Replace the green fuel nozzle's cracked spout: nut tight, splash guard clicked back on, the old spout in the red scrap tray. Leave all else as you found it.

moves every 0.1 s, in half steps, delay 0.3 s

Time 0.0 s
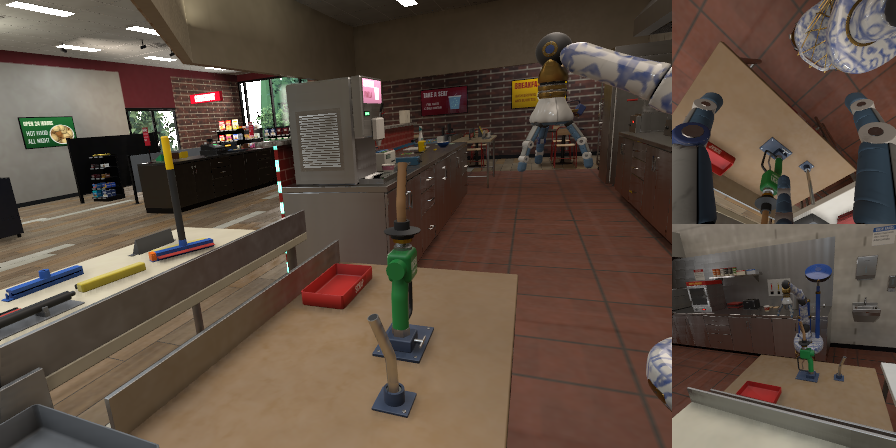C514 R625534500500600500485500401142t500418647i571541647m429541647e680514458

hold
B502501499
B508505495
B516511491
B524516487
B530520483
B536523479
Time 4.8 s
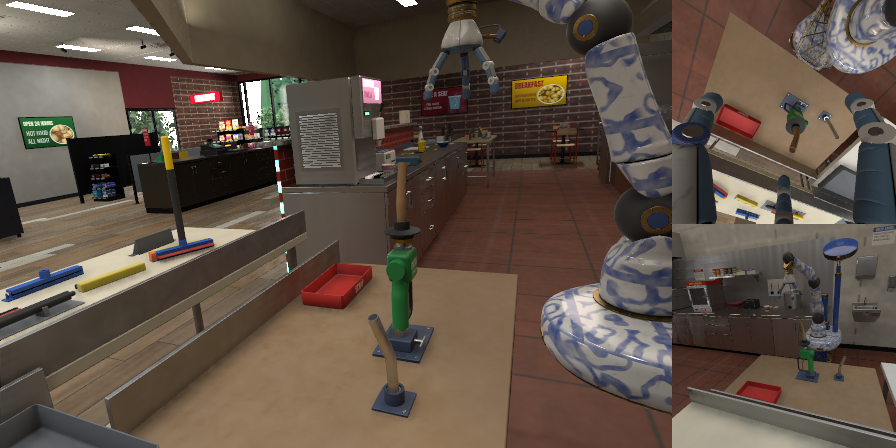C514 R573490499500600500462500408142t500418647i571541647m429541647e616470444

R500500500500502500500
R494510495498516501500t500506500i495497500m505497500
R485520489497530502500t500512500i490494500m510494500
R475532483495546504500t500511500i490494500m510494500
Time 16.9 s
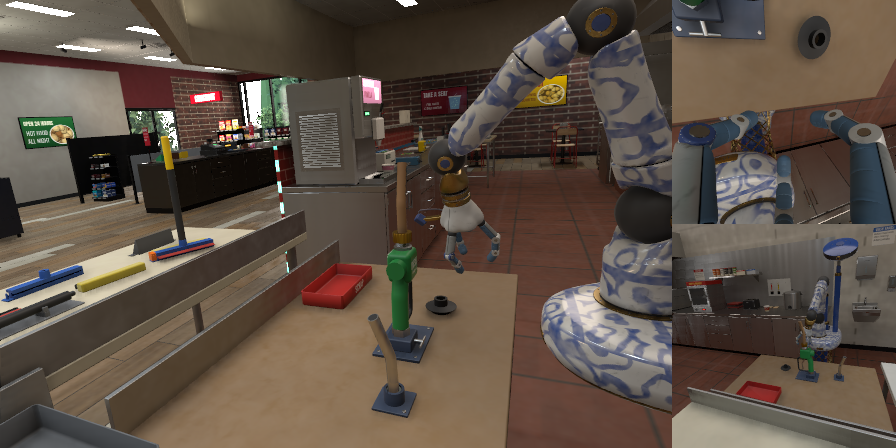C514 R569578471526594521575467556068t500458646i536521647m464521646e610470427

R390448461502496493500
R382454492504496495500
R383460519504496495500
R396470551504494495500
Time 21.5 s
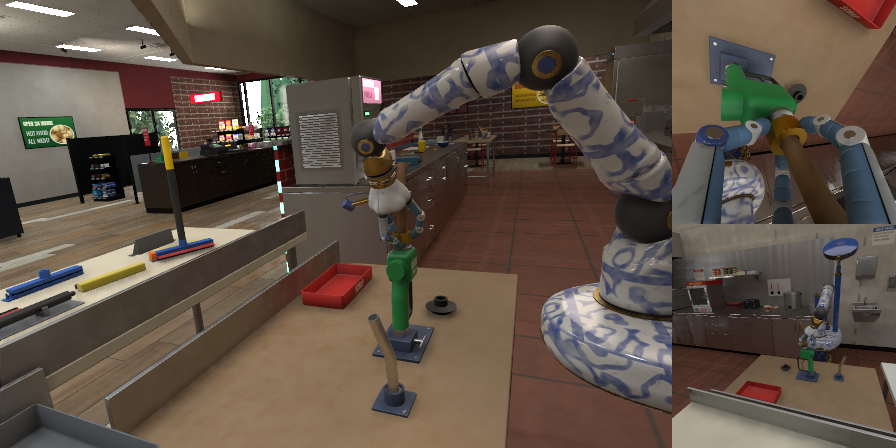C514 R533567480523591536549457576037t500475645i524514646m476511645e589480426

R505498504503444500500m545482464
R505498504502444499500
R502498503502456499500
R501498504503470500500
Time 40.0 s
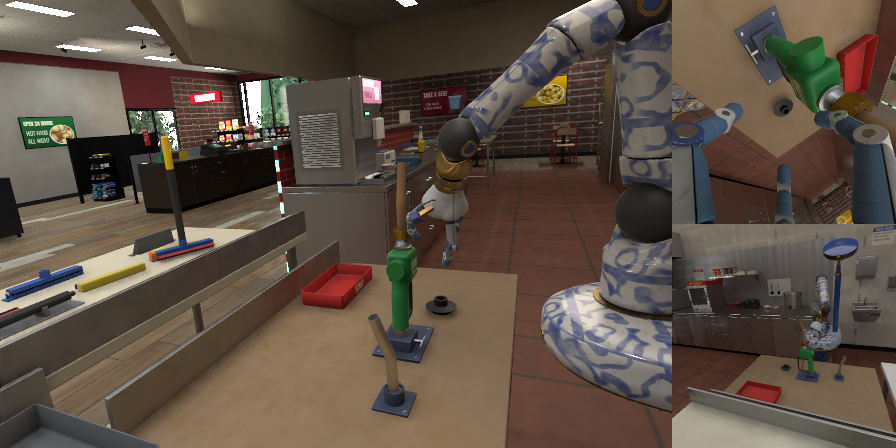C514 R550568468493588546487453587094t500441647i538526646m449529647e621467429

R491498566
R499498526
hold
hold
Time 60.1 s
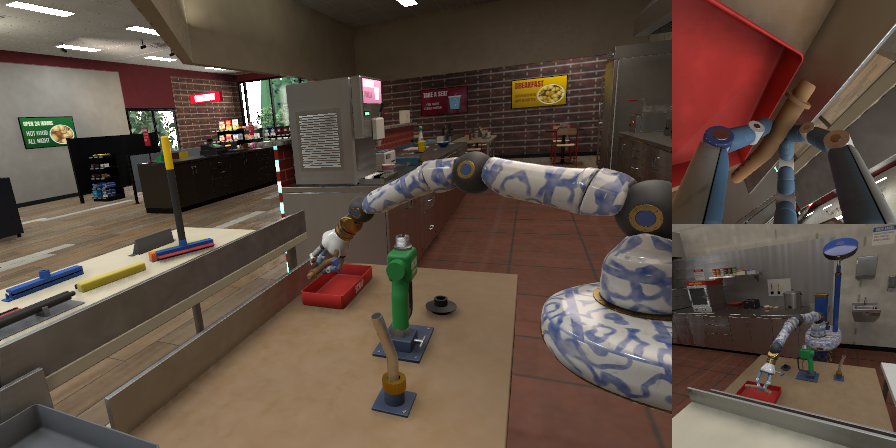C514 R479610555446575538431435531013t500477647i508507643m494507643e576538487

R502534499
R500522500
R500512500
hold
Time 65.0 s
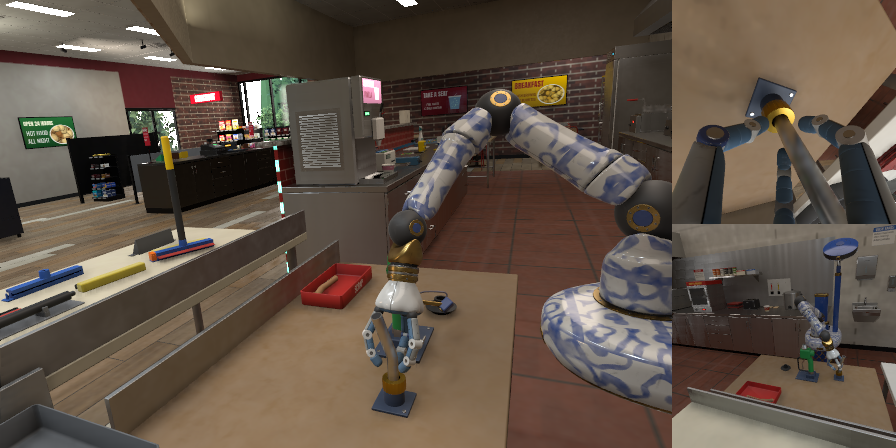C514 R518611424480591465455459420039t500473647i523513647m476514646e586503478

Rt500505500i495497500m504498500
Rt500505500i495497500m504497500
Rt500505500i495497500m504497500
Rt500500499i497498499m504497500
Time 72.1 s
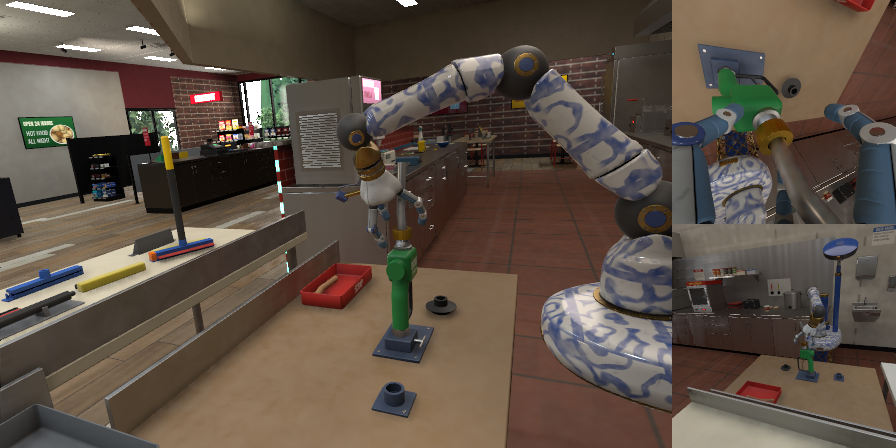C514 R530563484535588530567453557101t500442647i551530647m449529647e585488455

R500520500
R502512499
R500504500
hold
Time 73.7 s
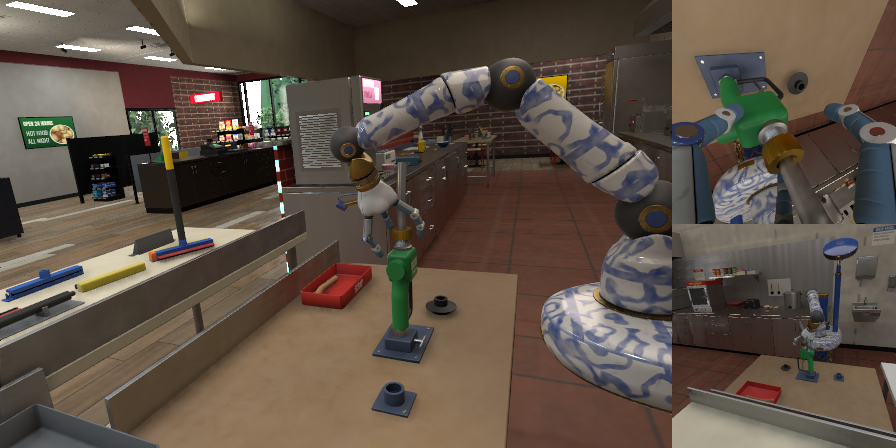C514 R530568484539588526573453550101t500442647i551529647m449529647e583490456

R453504520
R455504506
R466500488m507496501
R471498484m514491502
R472500493m518490502
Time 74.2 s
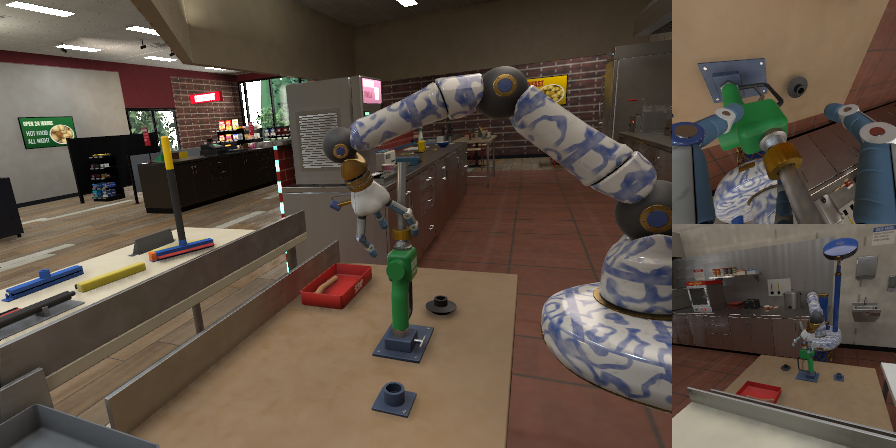C514 R525568486539588526573453550107t500442647i551529647m442534646e579495457

R478500504m521490502
R484500512m522492502
R493502520m521493501
R499502526m522497501
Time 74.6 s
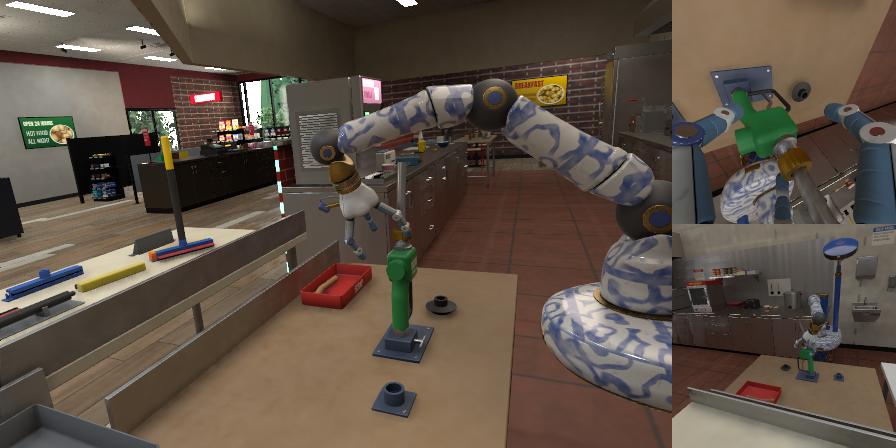C514 R519568483539588526573453550110t500442647i551529647m437533645e574500456

R507502530m523501501
R515502531m518507501
R523502525m508512501
R526504528m502517501e523482518
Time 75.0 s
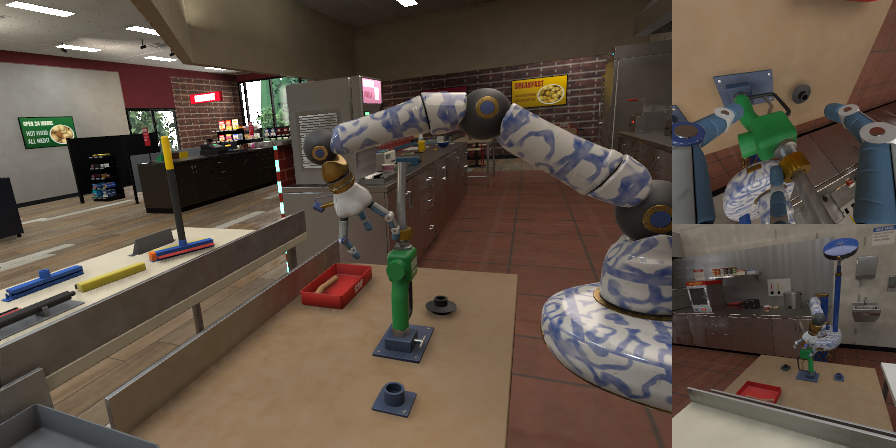C514 R516568485539588525573453549100t500441647i551529647m446518645e571503456

R509508546m495522502
R485510551m487524502
R458504493m484515501
R454500430m488501500
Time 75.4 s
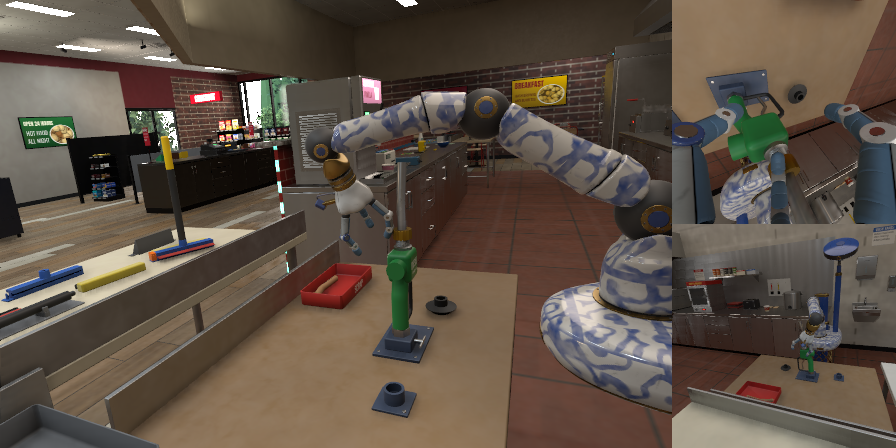C514 R518567491541588525573452549085t500441647i551529647m470517645e572504460

R499498407m492495500
R557498422
R593496479e582402507
R591498530e577430523
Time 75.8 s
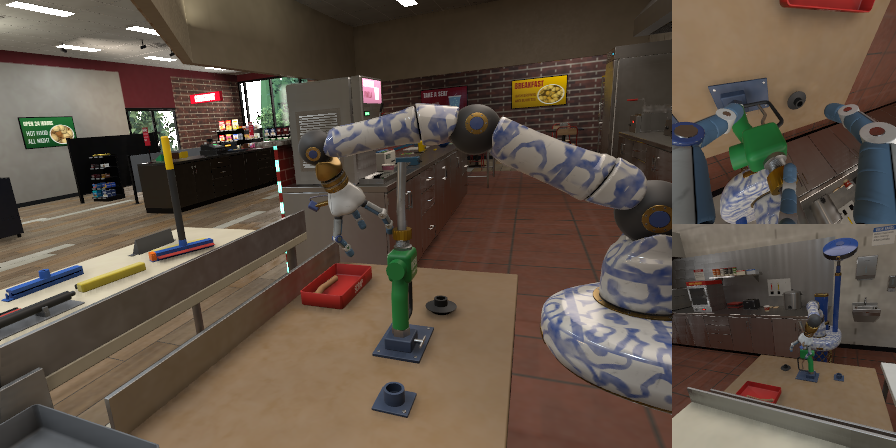C514 R512569489539588526573453550102t500441647i551529647m453535647e567510457

R533502545
R474502532
R455502506
R466500490
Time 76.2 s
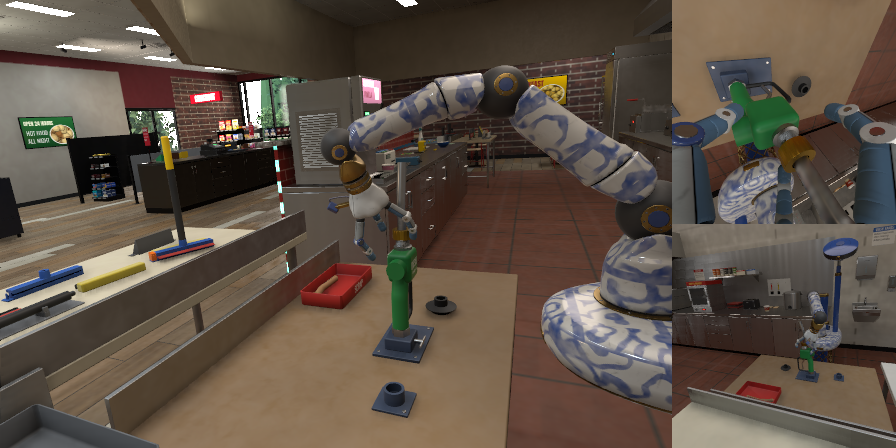C514 R528568484538588527573453550102t500441647i551529647m449530647e581493457

R472498488m514491501
R474500494m517491502
R478500504m520491501
R484500512m521492501
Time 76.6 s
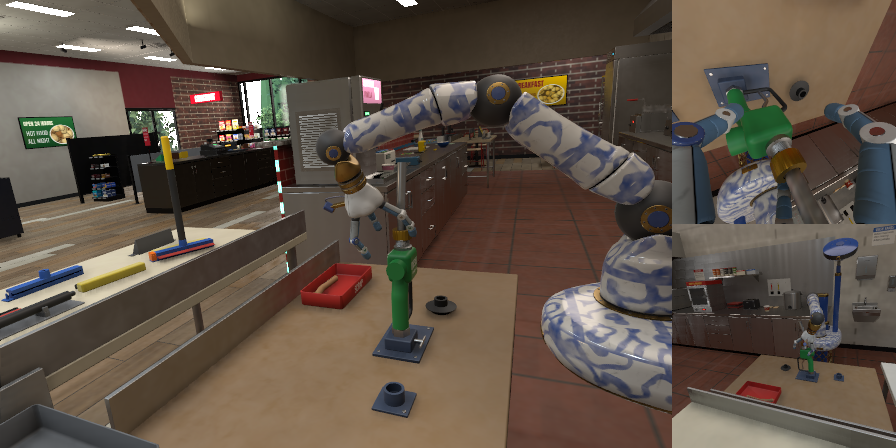C514 R521569484538588526573453550111t500441647i551529647m436536645e575499456

R491502519m520493501
R499502526m521497501
R507502530m522501501
R515502531m517507501
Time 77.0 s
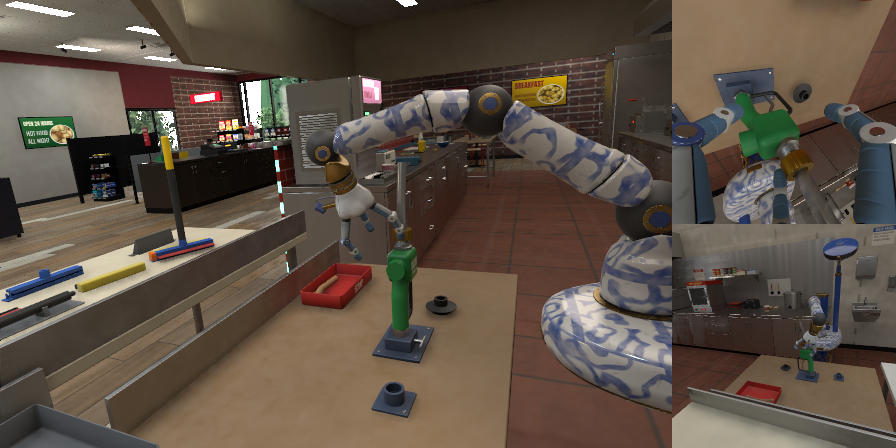C514 R517568484539588526573453549105t500441647i551529647m441525645e572503456

R523500528m508512502
R525504531m503517502
R508506549m498522502
R486510555m491528502
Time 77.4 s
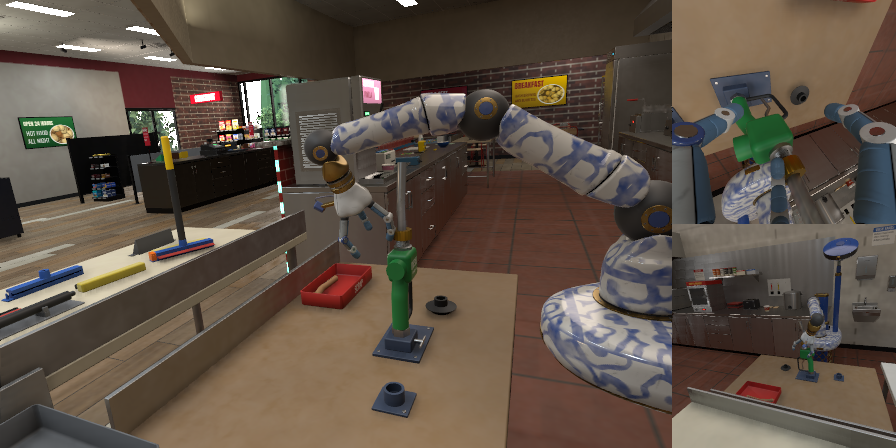C514 R517568487540588525574453549090t500441647i551529647m460512645e572503458

R463508500m485521501
R455500431m488503500
R499498407m492495500e513458471
R558498423e559408486
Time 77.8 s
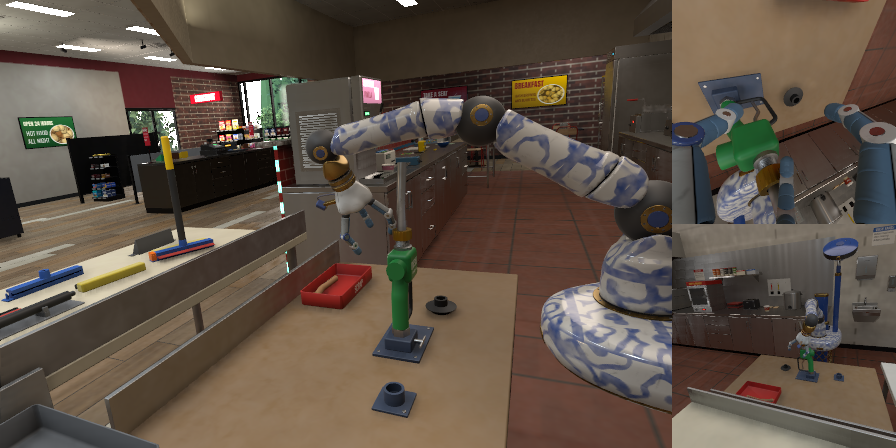C514 R517569496540588525573453549095t500441647i551529647m461530647e570507460

R593496479m498496499e581402505
R590498528
R533500545
R475502533
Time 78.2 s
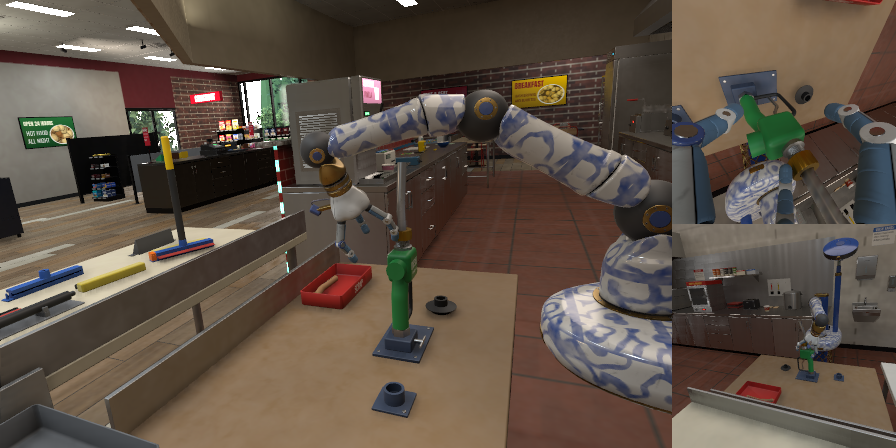C514 R520569479539588527573453550102t500441647i551529647m449530647e577496455

R453504507
R465500489m506496501
R472496486m514491502
R474500494m518491502
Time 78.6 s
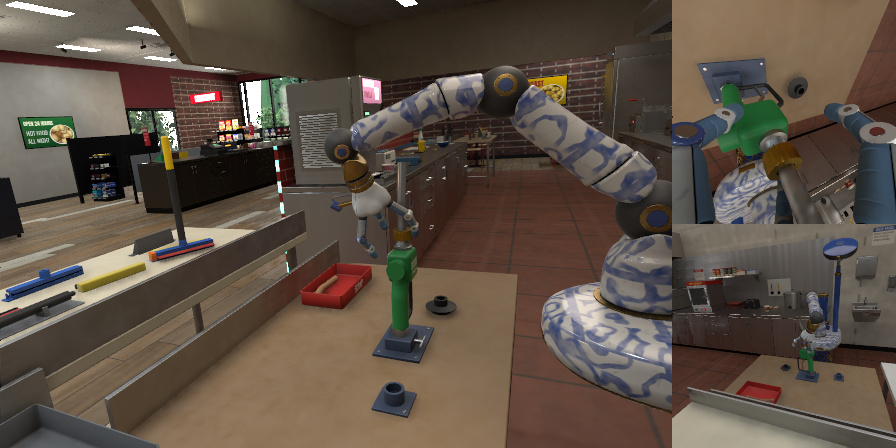C514 R524569486539588526573453550109t500441647i551529647m440536645e577497457

R478500504m520491502
R484500512m522492502
R491500519m521494502
R499502526m521495501
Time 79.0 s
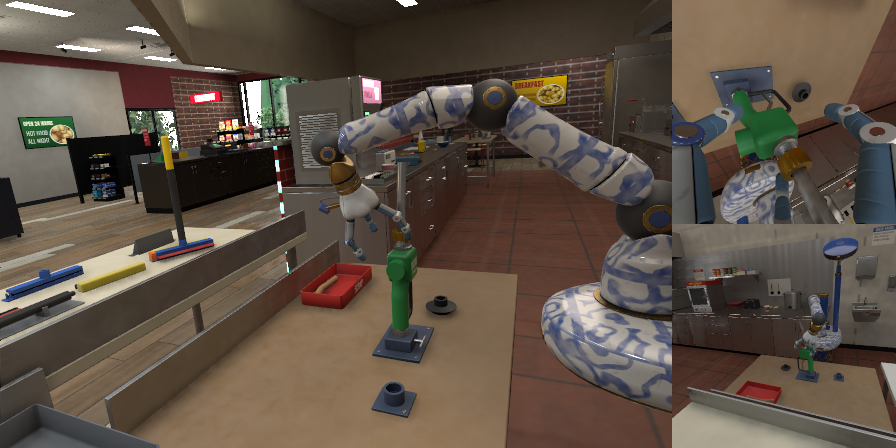C514 R518569483539588526573453550109t500442647i551529647m438531645e573501456

R507502530m521499501
R515502534m518504501
R521502529m508511501
R524504530m503516502
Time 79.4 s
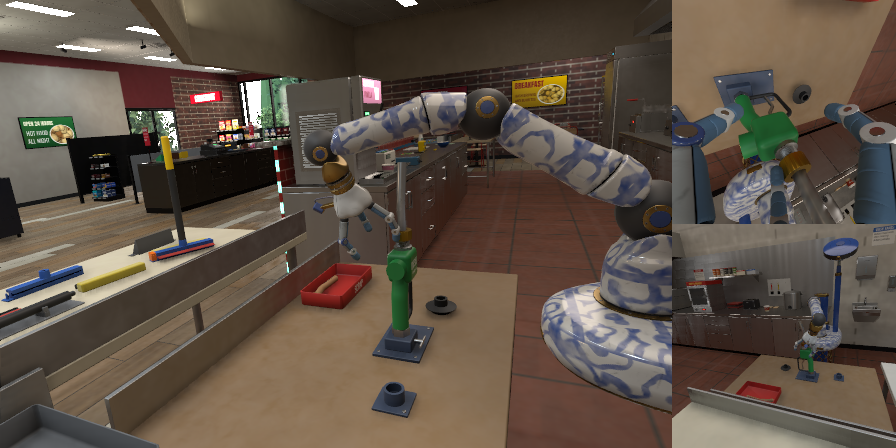C514 R516569486539588525573453549097t500441647i551529647m450517646e572503457

R508506549m498522502
R487508554m493527502
R464508499m487525501
R455500431m490507500
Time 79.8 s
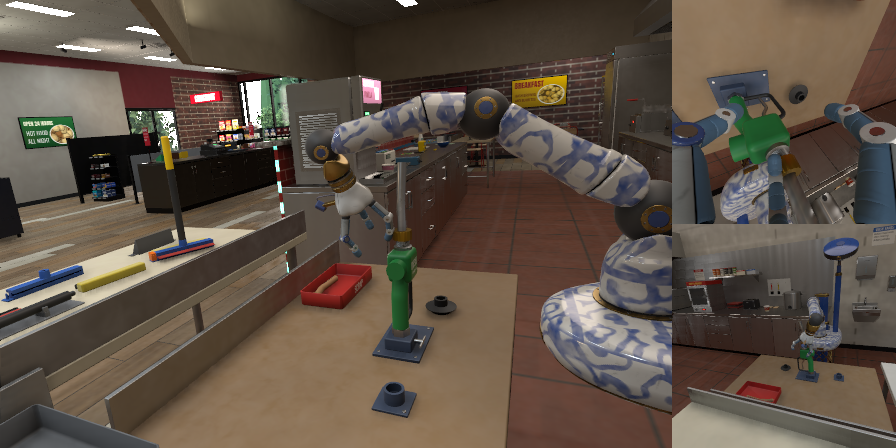C514 R518568489540588525574453549088t500441647i551529647m462507645e572503458

R499498407m492498500e514460472
R556498424m495494500
R593496479
R596498526
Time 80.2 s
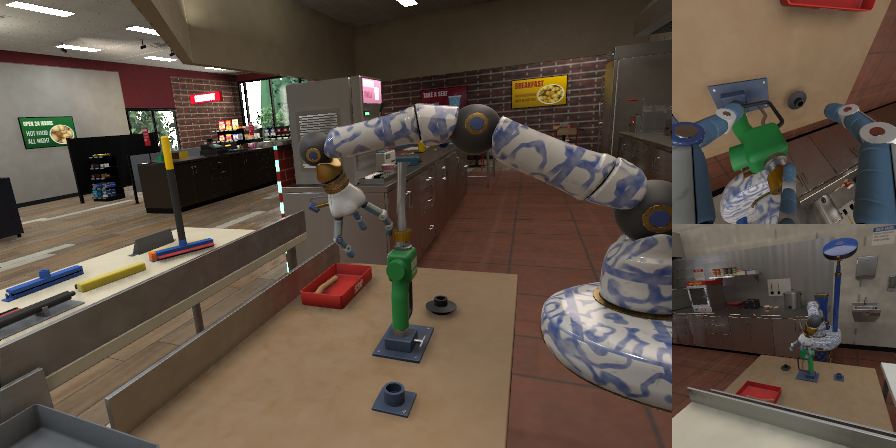C514 R512569486539588526573453550102t500441647i551529647m453535647e569506455

R562500534
hold
hold
hold
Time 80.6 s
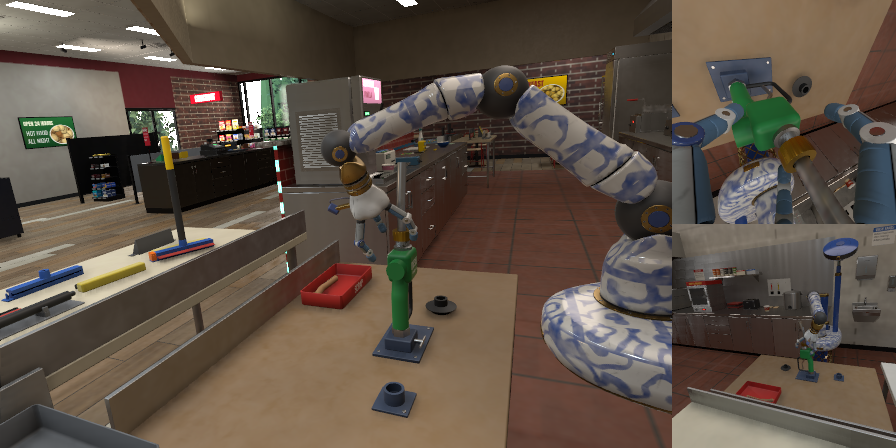C514 R527569482539588527573453550102t500441647i551529647m449530647e581492456

hold
hold
R474500512
R449500522
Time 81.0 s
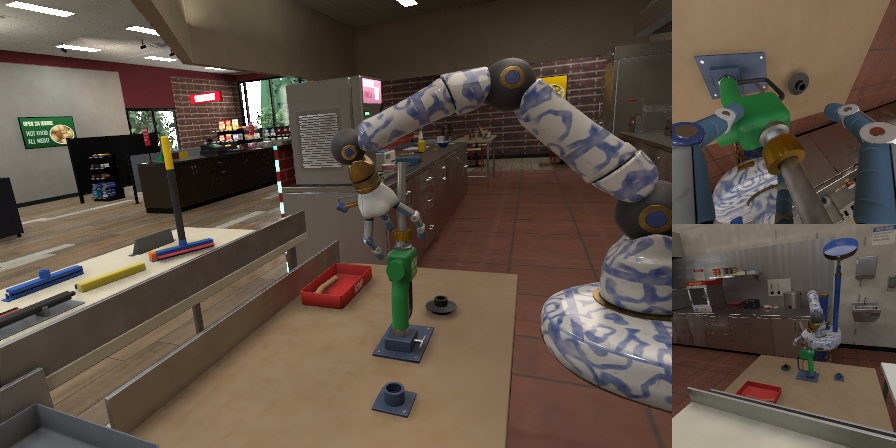C514 R530569484539588526573453550102t500441647i551529647m449530647e583490456

R451504508
R465502489
R471498484m514492501
R472498493m518491501
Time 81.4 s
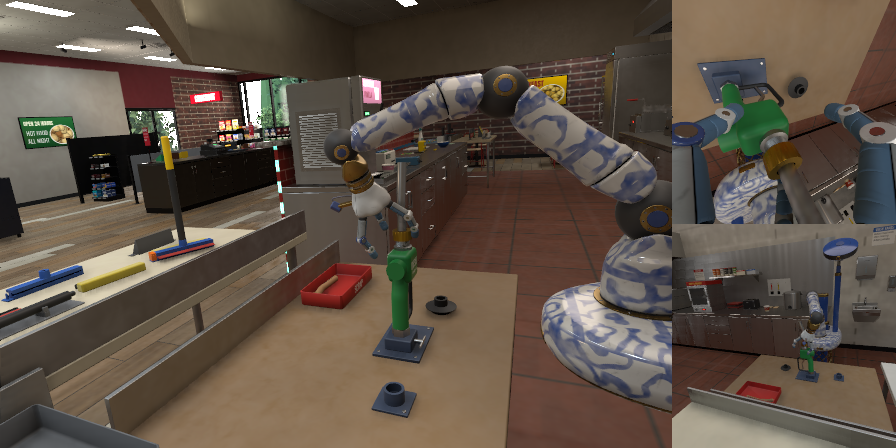C514 R524569487539588526573453550109t500441647i551529647m439535646e577497457

R478500504m520491501
R484500512m521493501
R493502520m520494501
R499502526m520496501
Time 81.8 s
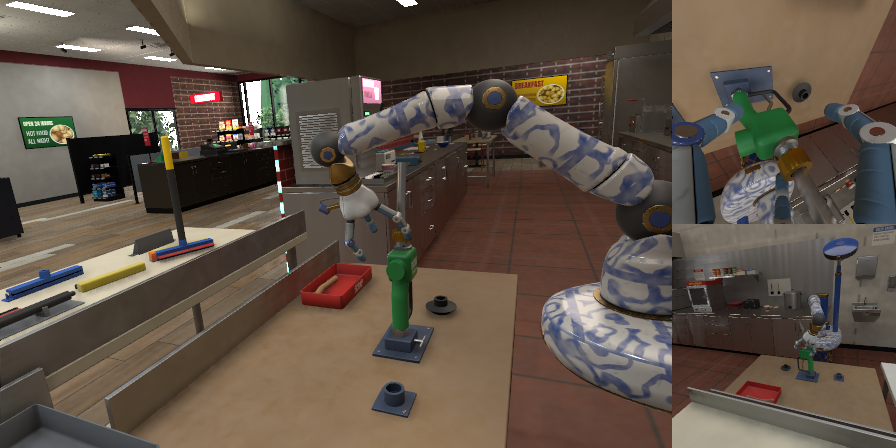C514 R519569483539588526573453550109t500442647i551529647m437532645e574500456

R507502530m521499502
R515502531m517506502
R522500526m507511502e520484517
R524504530m503516502
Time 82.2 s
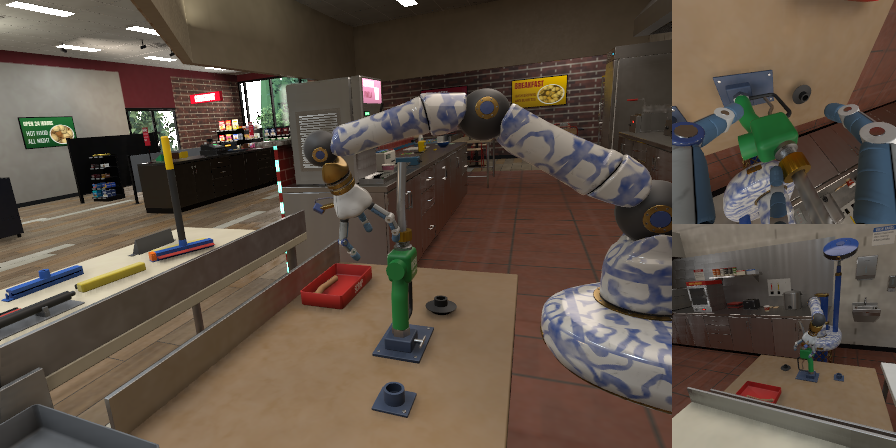C514 R516569486539588525573453549097t500441647i551529647m451517645e571503457

R508506549m498522502
R486510552m492527502
R462508496m488524500
R454500430m489505499
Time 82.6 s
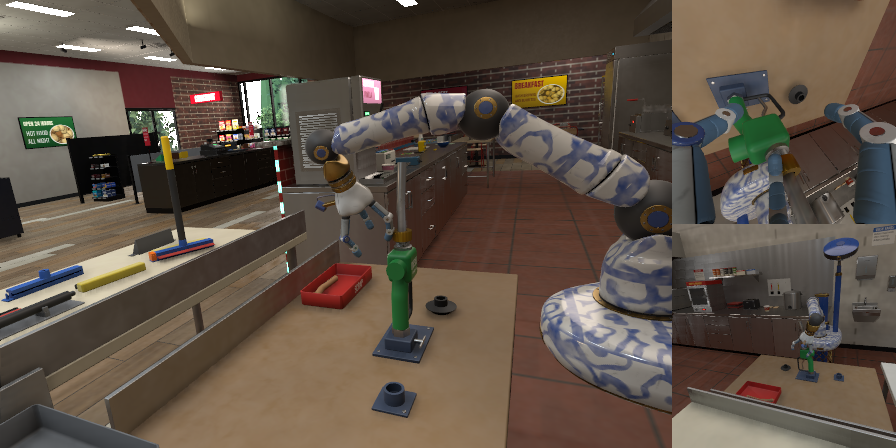C514 R518568490541588525574452548087t500441647i551529647m465510645e572505460

R499498407m492497500
R558498423m495493500
R595496478e582404507
R591498530m499498500e574432523
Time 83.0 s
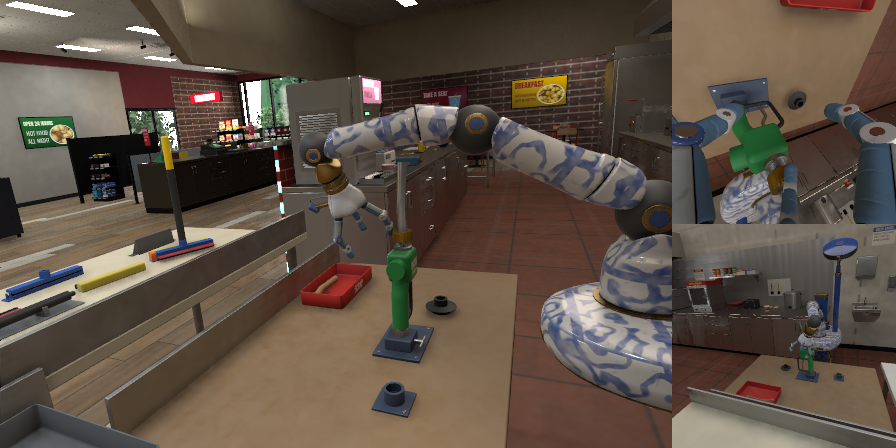C514 R512569486539588526573453550102t500441647i551529647m453536647e569506455

R533502545
R474502532
R454502509
R466500490
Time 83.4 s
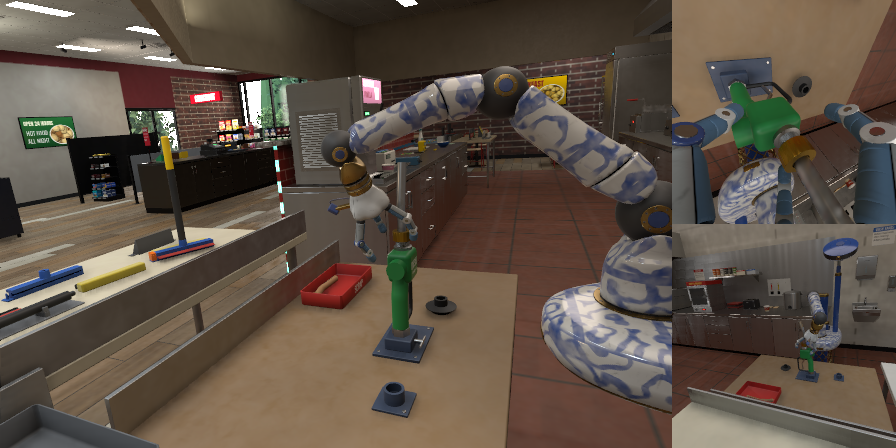C514 R527569483538588527573453550101t500441647i551529647m449530647e581493456

R471496487m514492501
R472498493m518491502
R479500505m520492502
R485502513m521493501
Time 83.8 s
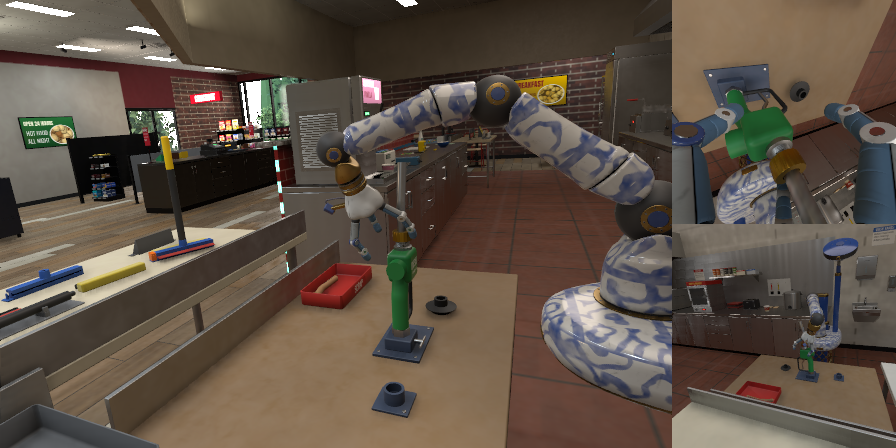C514 R521569484538589526573453550111t500441647i551529647m436535645e575499456

R491502519m520494501
R499502526m522497501
R508502531m523501501
R515502534
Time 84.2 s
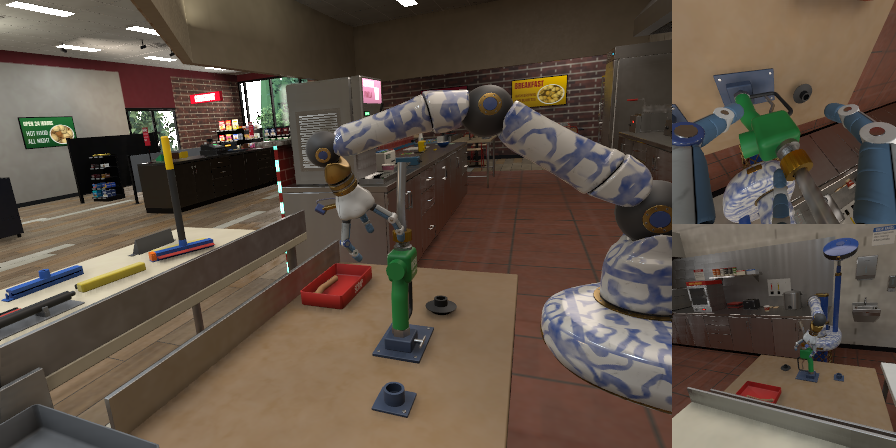C514 R517569484539588526573453549106t500441647i551529647m440526645e572503456

R522502531m510513501
R525504531m504518502
R507506544m494522503
R483506545m483523503
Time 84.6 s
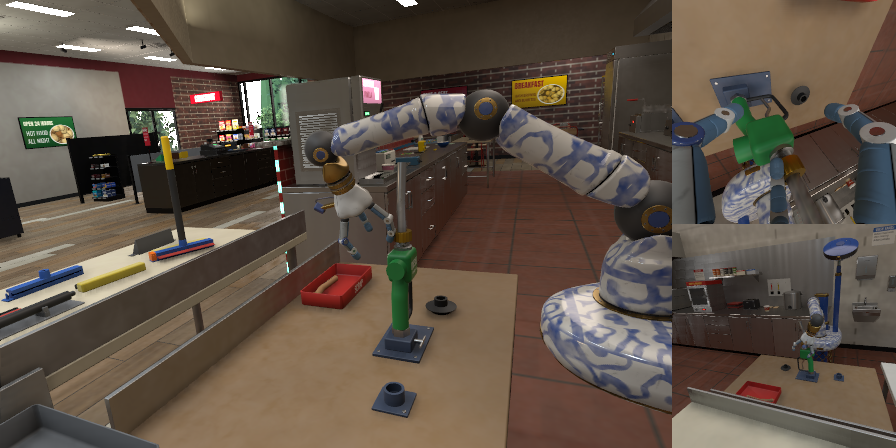C514 R517569488540588525574453549089t500441647i551529647m461512645e572503458

R457502492m483510500
R455500431m488500499
R502498407m492495499e514460472
R558498423
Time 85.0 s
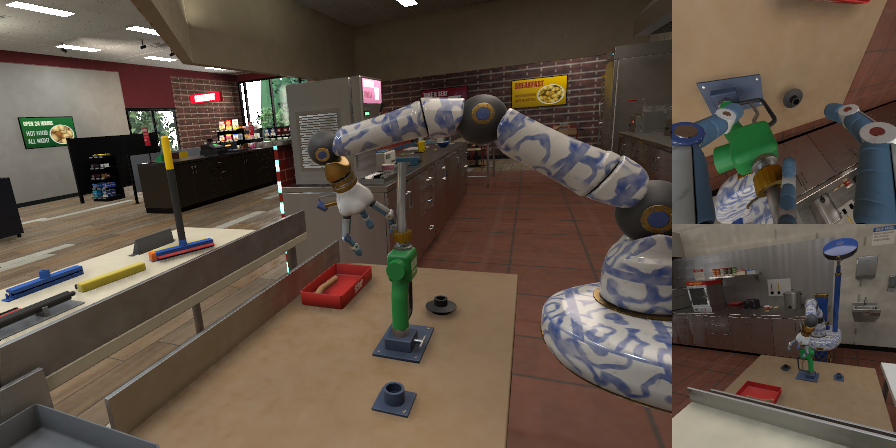C514 R516569496540588525573453549098t500441647i551529647m459534647e569509459

R593498479
R591498530
R534500547
R473502534
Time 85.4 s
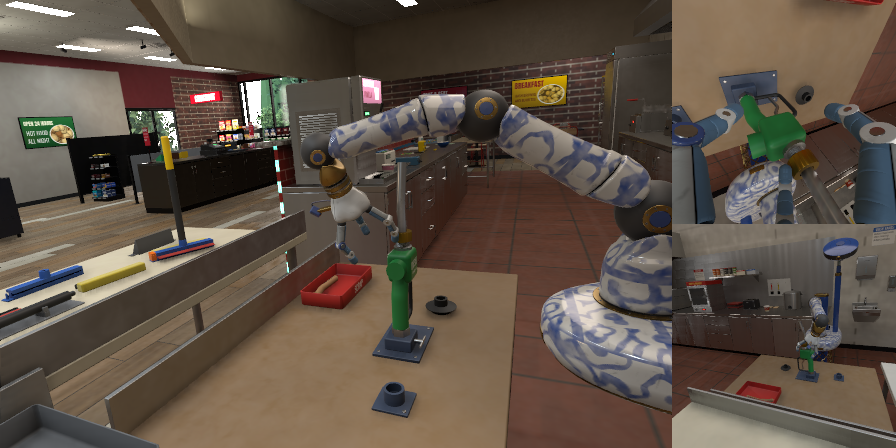C514 R520569479539588527573453550102t500441647i551529647m449530646e577496455

R453504507
R465500489m505495501
R472496486m514490502
R474500494m518491502
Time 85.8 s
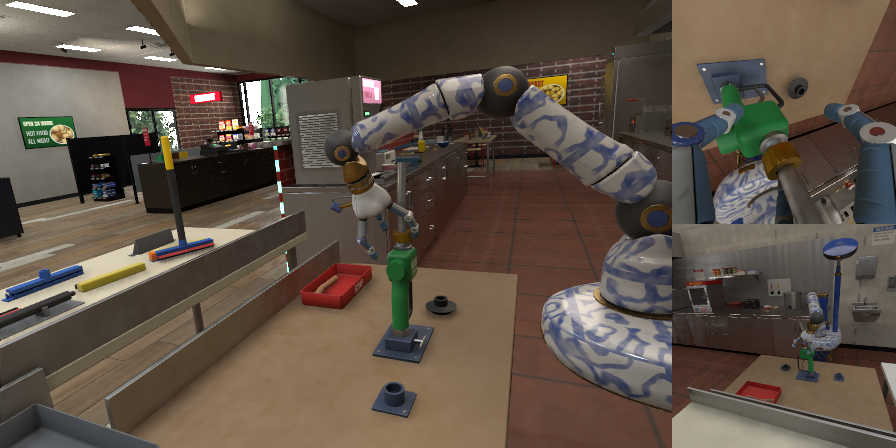C514 R524570486539588526573453550109t500441647i551529647m439537645e577497457

R478500504m520492502
R484500512m522492502
R493500520m520494502
R500502527m522497501
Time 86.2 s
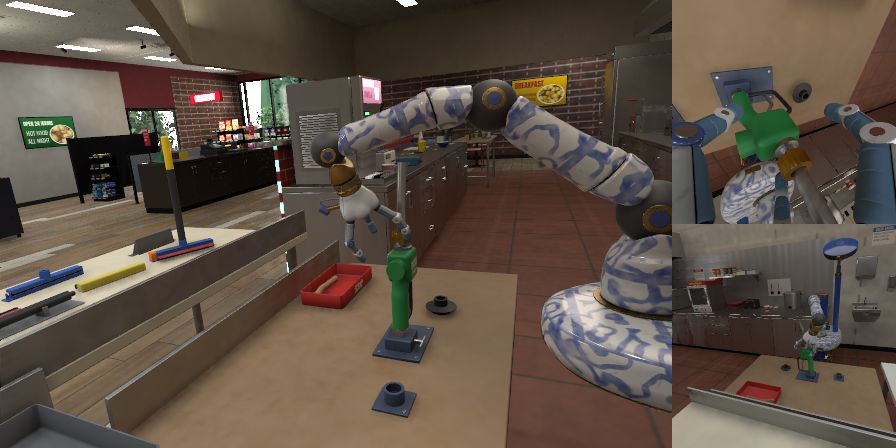C514 R518570483539588526573453550108t500442647i551529647m438530645e573501456

R508502531m522502501
R515504531m519508501
R523502528m508513501
R525504531m502518501e521484519
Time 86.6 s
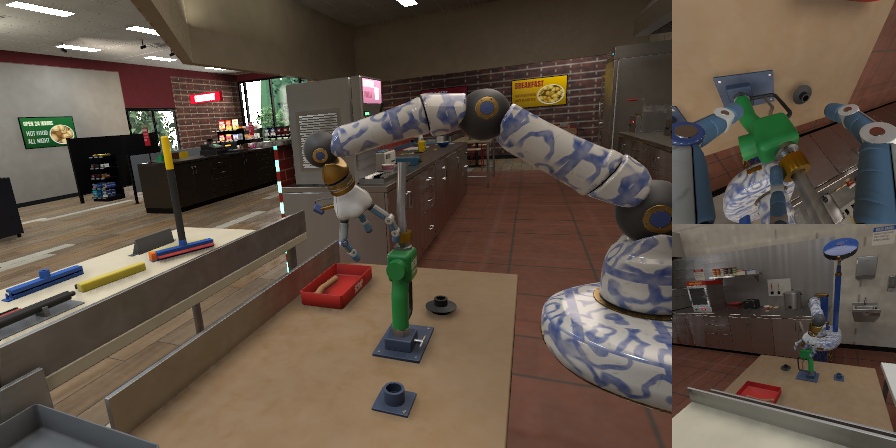C514 R516569485539588525573453549101t500441647i551529647m446518646e571503456

R507506544m492522502
R482506543m482520502
R456502490m484509500
R455500431m489499500
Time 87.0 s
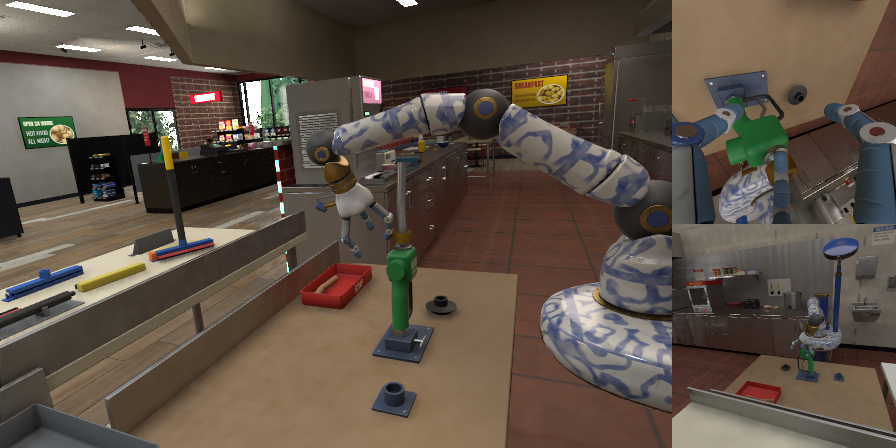C514 R519569492540588525573452549087t500441647i551529647m471522645e572504460

R503498409m493495500
R558498423
R593498479e579406507
R594498528e577428523
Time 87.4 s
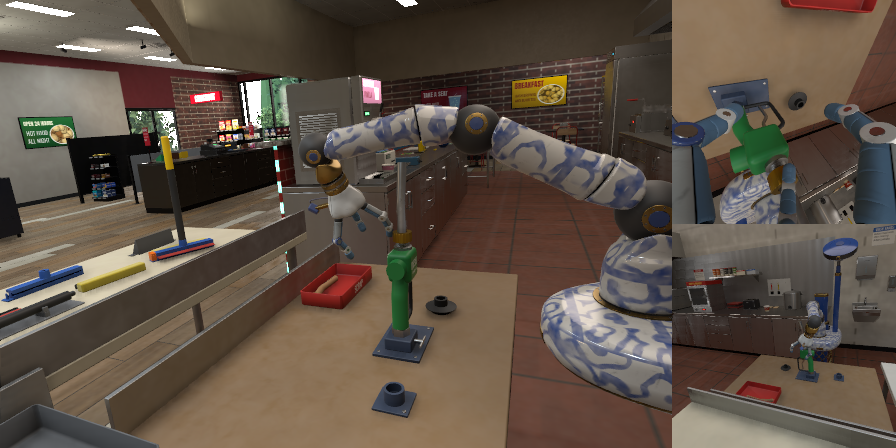C514 R512570489539588526573453550101t500441647i551529647m453534647e567510457

R562500534
hold
hold
hold
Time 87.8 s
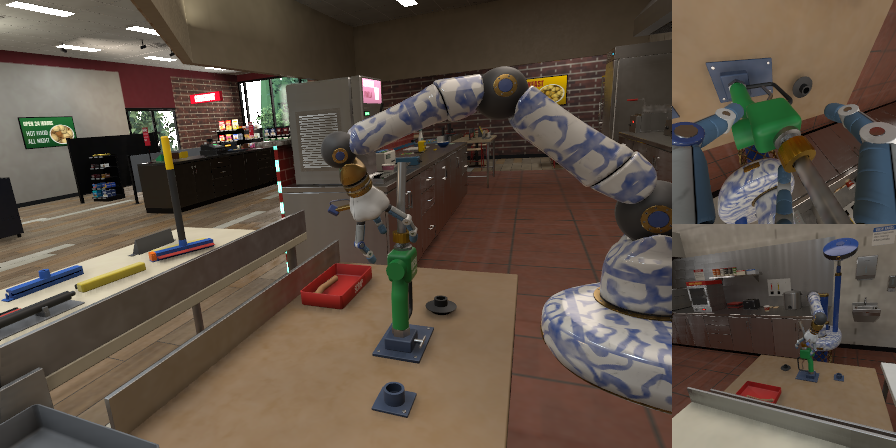C514 R529570484538588527573453550101t500441647i551529647m449530647e583491457

hold
hold
R472500513
R448502521
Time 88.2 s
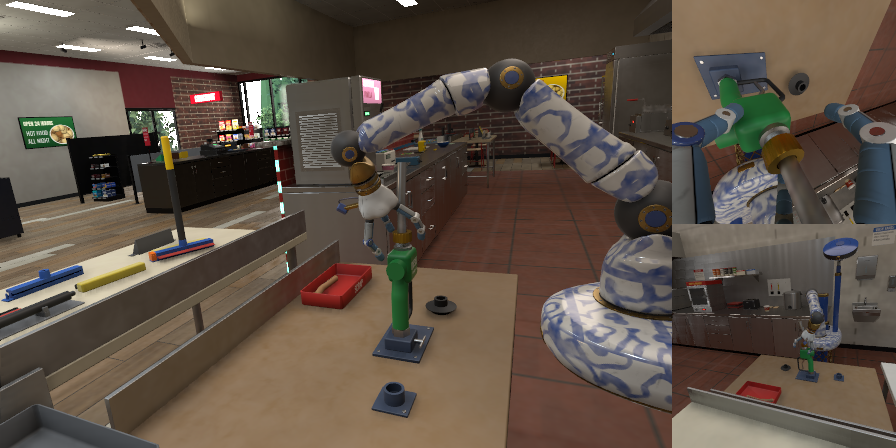C514 R530570484539588526573453550101t500441647i551529647m449530647e583491457

R451506508
R467502489
R473498487m514491502
R475500493m517491502
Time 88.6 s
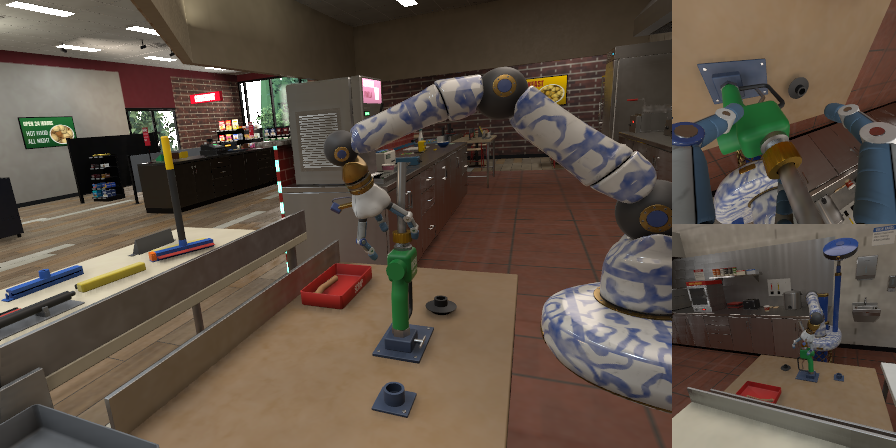C514 R524570486539588526573453550109t500441647i551529647m439536646e577497458

R480500503m520491501
R481500504m522492501
R477500489m521493501
R483500473m518496501
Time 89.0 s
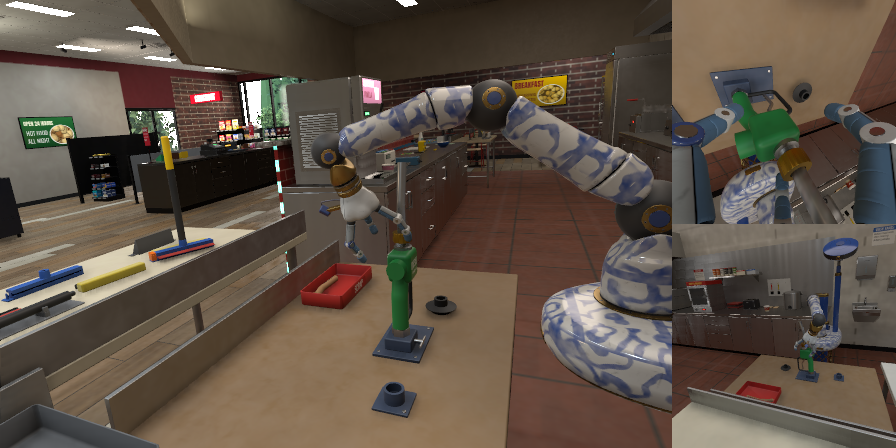C514 R519570483539588526573453550109t500442647i551529647m438531645e573501456

R519500469m505502501
R560500481m494505501
R577498513m491505500e562438514
R567498538e554458523
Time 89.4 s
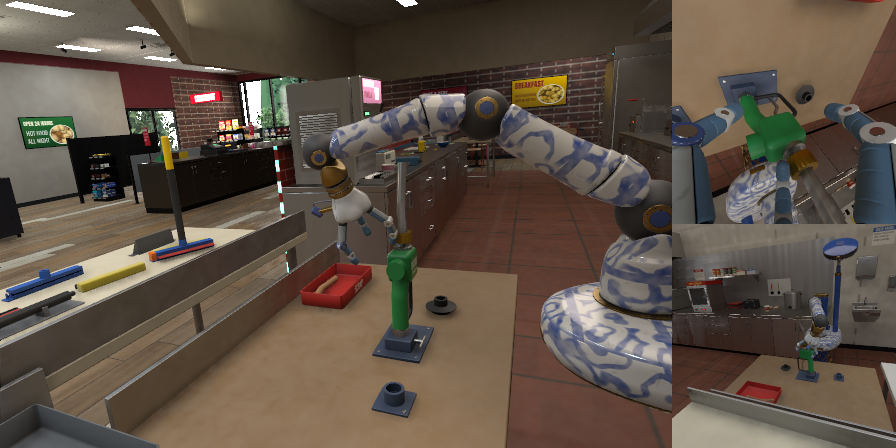C514 R515570480539588526573453550094t500441647i551529647m458523646e572501454

R539500533m496502500
R514498512m498501500
hold
R500500500
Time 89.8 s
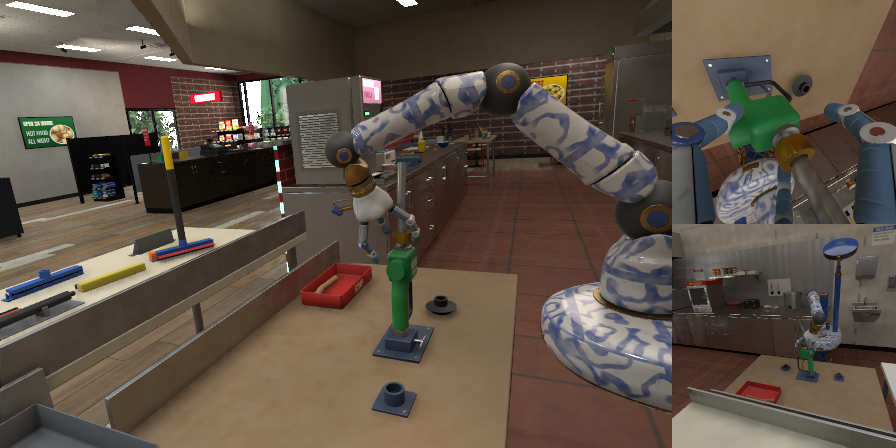C514 R528570483539588527573453550100t500441647i551529647m451528647e582492457

R500498500t500504500i498499500m502499500
R499480498t500509500i493496500m507496500
R498464497500498500500t500512500i490494500m510494500
R499464496500488500500i490494500m510494500
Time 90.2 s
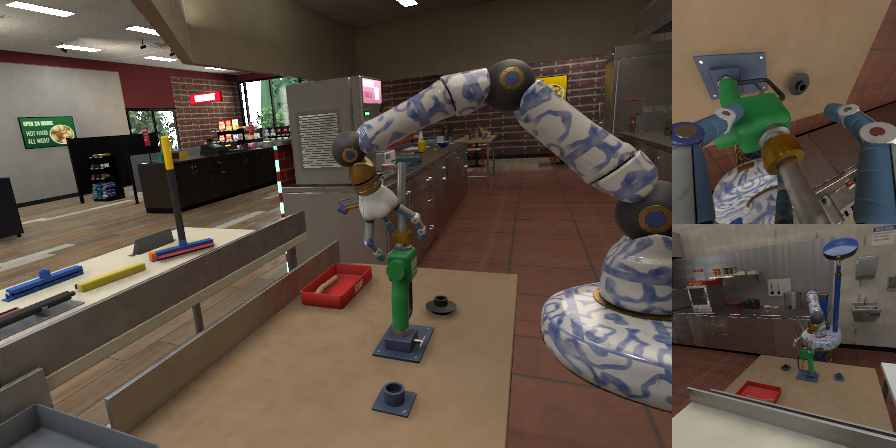C514 R530570484539588526573453550101t500442647i551529647m449529647e583491457

R502476496500476500500t500505500i490494500m510494500
R505486494498462501500t500506500i490494500m510494500
R507494492498452501500t500509500i495497500m504497500
R509498491497446500500t500505500i496498500m504497500
